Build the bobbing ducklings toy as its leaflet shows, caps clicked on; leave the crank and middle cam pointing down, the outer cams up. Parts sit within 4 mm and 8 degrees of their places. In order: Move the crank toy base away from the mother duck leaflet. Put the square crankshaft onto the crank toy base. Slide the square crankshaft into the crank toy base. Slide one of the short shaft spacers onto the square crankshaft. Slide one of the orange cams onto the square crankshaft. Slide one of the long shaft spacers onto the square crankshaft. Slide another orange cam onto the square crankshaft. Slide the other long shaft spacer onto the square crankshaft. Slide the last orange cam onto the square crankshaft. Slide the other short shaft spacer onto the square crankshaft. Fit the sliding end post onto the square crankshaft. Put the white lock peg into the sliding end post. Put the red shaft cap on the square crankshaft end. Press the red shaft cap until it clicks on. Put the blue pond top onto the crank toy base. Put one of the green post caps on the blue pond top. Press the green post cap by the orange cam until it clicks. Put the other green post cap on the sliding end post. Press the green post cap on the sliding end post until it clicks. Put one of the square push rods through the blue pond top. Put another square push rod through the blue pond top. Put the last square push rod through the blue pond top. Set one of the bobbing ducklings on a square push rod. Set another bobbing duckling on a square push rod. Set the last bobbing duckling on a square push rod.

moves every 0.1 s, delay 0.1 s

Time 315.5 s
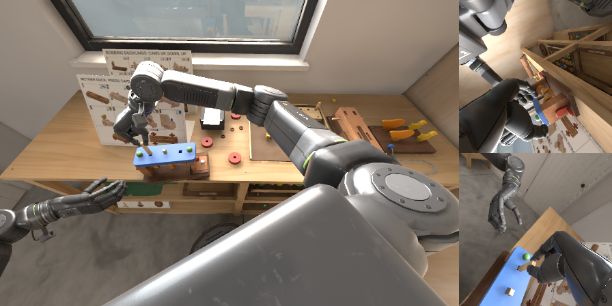C556 R430602327499600499401499483000t516535625i516555626m507545562r489543556l478542551e529572337 L405623299526531592405490530059t515490624i522416625m504416625r488415622l473414609e387597189 E473555

R501504500
R502502500
Rt500513496i502487495
hold
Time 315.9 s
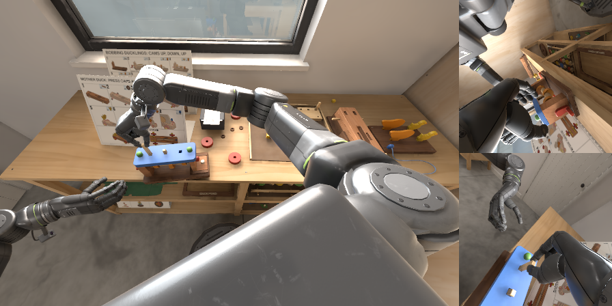C556 R430604327499600498401499484000t516535625i516555626m507545562r489543556l478542551e529574337 L405623299526531592405490530059t515490624i522416625m504416625r488415622l473414609e387597189 E473555

R501499499
hold
hold
hold
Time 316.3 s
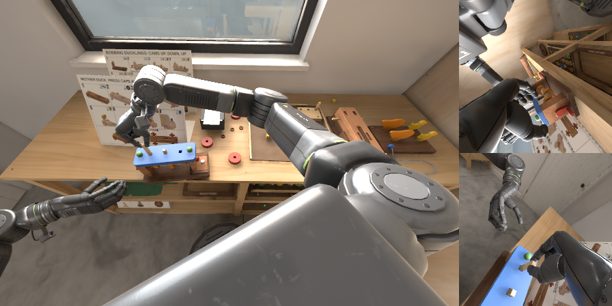C556 R429604327499600498401499484000t515535624i516554626m507545562r489543556l478542551e529574337 L405623299526531592405490530059t515490624i522416625m504416625r488415622l473414609e387597189 E473555

R501501500
R501504500501501500500
R502508500501503500500
R502511499501503500500t501509497i501490497
R502512499501503500500t500503499i500497499e502503500
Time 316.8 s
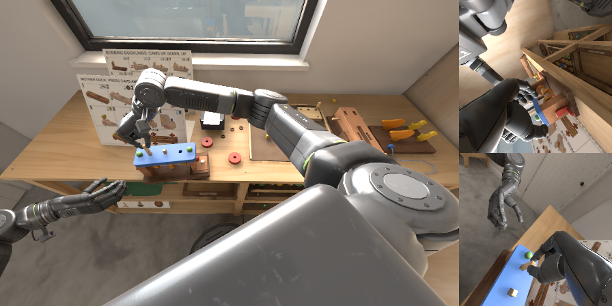C556 R430607327499600499401499486000t515535624i516554626m507545562r489543556l478542551e529574336 L405623299526531592405490530059t515490624i522416625m504416625r488415622l473414609e387597189 E473555

R501510500t500499500i500501500
R501505500500502500500t500499500
R501502500t500498500i500502500
R501498500t500498500i500502500
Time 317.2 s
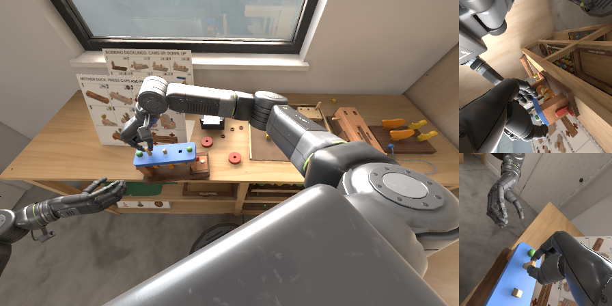C556 R430610327499600500401499489003t515533625i516556626m507545562r489543556l478542551e530576336 L405622299526531592405490530059t515490624i522416625m504416625r488415622l473414609e387597189 E473555

R502495500t500494500i499507499m500500502r500499501l500499501
R505487501t500493500i499509499r501497503
R511480504t500496500m500499507r500498506l500499504
R521475510t500500499m500498508r500499505l501498505
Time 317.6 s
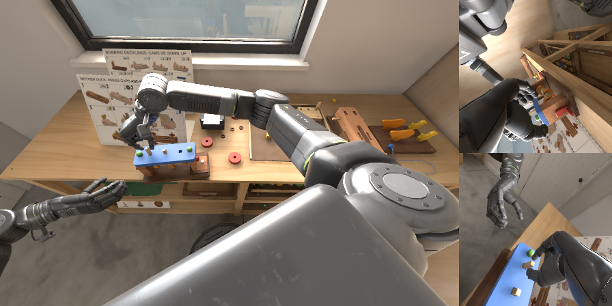C556 R431606328499600500401499489013t515526625i515564625m507545565r490540559l478541552e532574337 L405622299526531592405490530059t515490624i522416625m504416625r488415622l473414609e387597189 E473555

R531474513t500500499i500503500r500500503l501499506
R540476519500501500500t500499500m499501503r500500502
R547481521500502500500m500500502r500500502l500500503
R551486524501505499500m500500502r500500502
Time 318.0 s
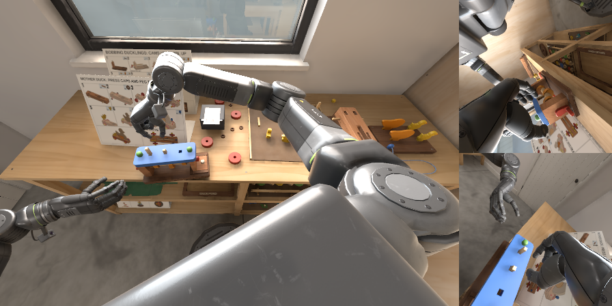C556 R443598333499600500401499490014t515527624i515567625m506544571r490540562l478539558e540571340 L405622299526531592405490530059t515490624i522416625m504416625r488415622l473414609e387597189 E473555

R553490524501508498500m500500502r500500502e549492501
R552494524502512498500m500500502r500500502l501500501e548491498
R553495524503515497500r500500502
R552498524503517497500
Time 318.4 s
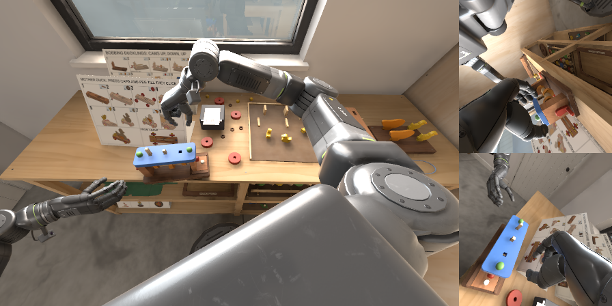C556 R467594345502600503400501506015t515526624i515568625m507543574r490540565l479539559e565568339 L405623299526531592405490530059t515490624i522416625m504416625r488415622l473414609e386597189 E473555

R553499525503518497500
R552500524503518497500
R553501524503517496500
R553503524503517496500
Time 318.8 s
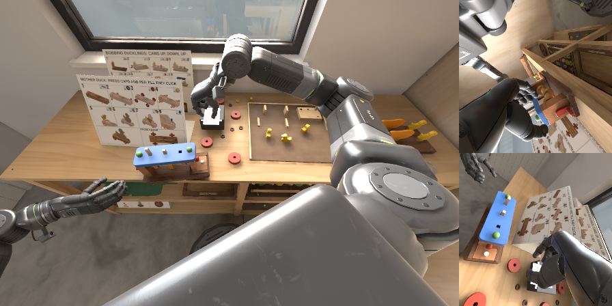C556 R488594355507600506405505531015t515526624i515568625m507543574r490540566l479539560e583565334 L405623299526531592405490530059t515490624i522416625m504416625r488415622l473414609e386597189 E473555

R552503525502516497500
R552504525503516497500
R552504525503516497500
R551505524503516497500
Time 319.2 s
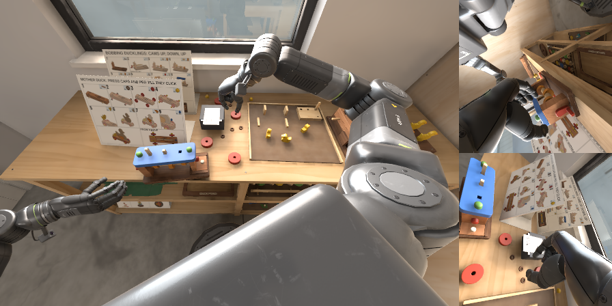C556 R507596364512599508413506550015t515526624i515568625m507543574r490540566l479539560e594563328 L405623299526531592405490530059t515490624i522416625m504416625r488415622l473414609e386597189 E473555

R551505525502516497500
R551506525503515497500
R552507525503515497500
R551508524503516497500
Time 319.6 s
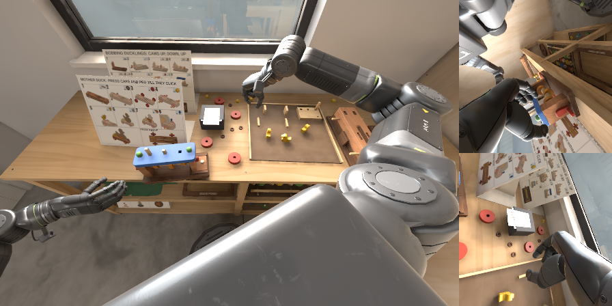C556 R528598374517598508427507568015t515526624i515568625m507543574r490540566l479539560e605560320 L405623299526531592405490530059t515490624i522416625m504416625r488415622l473414609e386597189 E473555

R551508525503516497500
R550508525503516497500
R550508525503516497500
R551509525503516497500
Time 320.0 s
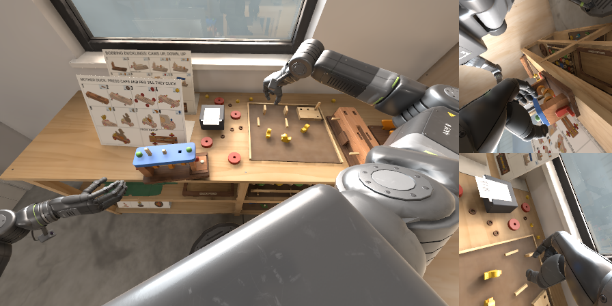C556 R552602386524597507447507585015t515526624i515568625m507543574r490540566l479539560e613556312 L405623299526531592405490530059t515490624i522416625m504416625r488415622l473414609e386597189 E473555

R550510524503516497500
R551510525503516497500
R550511525503517497500
R550511524504517497500
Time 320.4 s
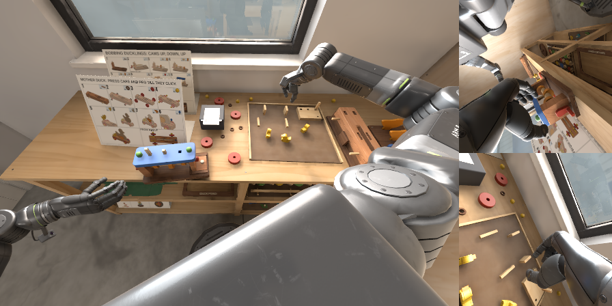C556 R573607396528596505468505595015t515526624i515568625m507543574r490540566l479539560e615555309 L405623299526531592405490530059t515490624i522416625m504416625r488415622l473414609e386597189 E473555

R549512524504517497500
R550513525503517497500
R549513525503515497500e494504508
R548514524503512497500
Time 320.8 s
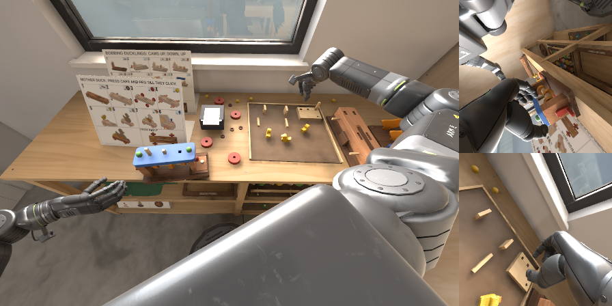C556 R591612405532595501489502599015t515526624i515568625m507543574r490540566l479539560e615556310 L405623299526531592405490530059t515490624i522416625m504416625r488415622l473414609e386597189 E473555

R548514524502509498500
R546517523501505499500
R544517522
R537517518
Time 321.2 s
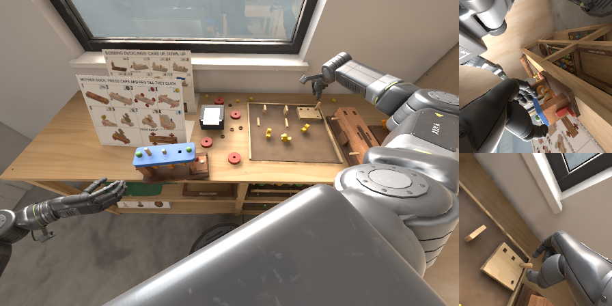C556 R612618414534594499500501600015t515526624i515568625m507543574r490540566l479539560e611559314 L405623299526531592405490530059t515490624i522416625m504416625r488415622l473414609e386597189 E473555

R529515515501500499500
R518510510
R509505506
R503501502
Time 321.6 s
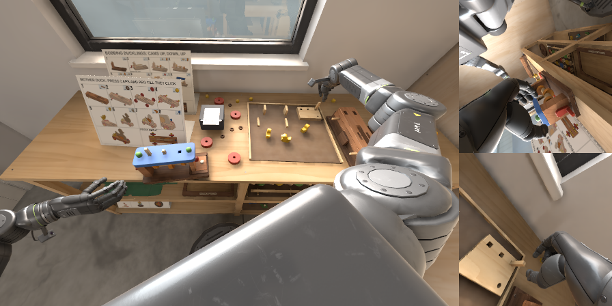C556 R623624420535594500500500600015t515526624i515568625m507543574r490540566l479539560e605564319 L405623299526531592405490530059t515490624i522416625m504416625r488415622l473414609e386597189 E473555

R500500500
hold
hold
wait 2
R497498500
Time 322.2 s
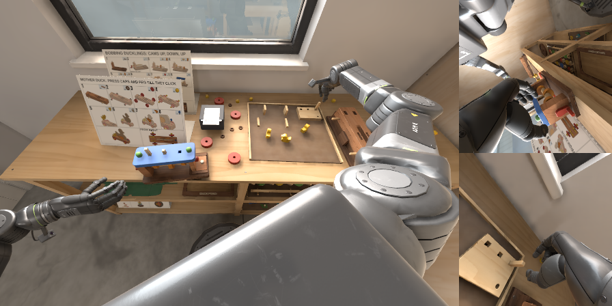C556 R623625420535594500500500600015t515526624i515568625m507543574r490540566l479539560e605564319 L405623299526531592405490530059t515490624i522416625m504416625r488415622l473414609e386597189 E473555

hold
R497499500
hold
hold
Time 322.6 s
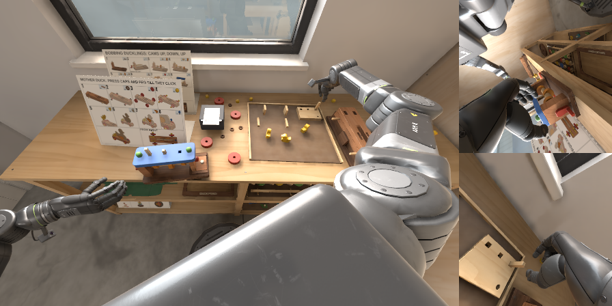C556 R623625420535594500500500600015t515526624i515568625m507543574r490540566l479539560e605564319 L405623299526531592405490530059t515490624i522416625m504416625r488415622l473414609e386597189 E473555

hold
R500502499500501500500
R500507498500502501500
R500512498500503501500
R500514498500503501500
